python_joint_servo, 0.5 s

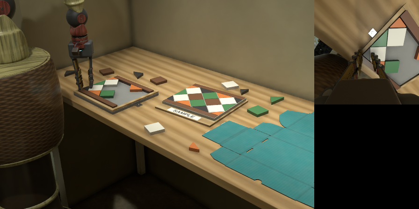R joints -8 2 53 119 3 5 -52, 326 43 45, 0 0 -100, 84 -54 0, 29. Torso joints 285. Base. Camera -207 -1513 709, 44 79 -43, 86 -50 -5
arm.servo_j([-0.140, 0.041, 0.931, 2.082, 0.047, 0.084, -0.912])
arm.gripper.move(0.029)
torso.move(0.285)
base.move(0.000, 0.000, 0.000)

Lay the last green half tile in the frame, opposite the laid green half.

arm.servo_j([-0.140, -0.020, 0.881, 2.131, 0.030, 0.144, -0.895])
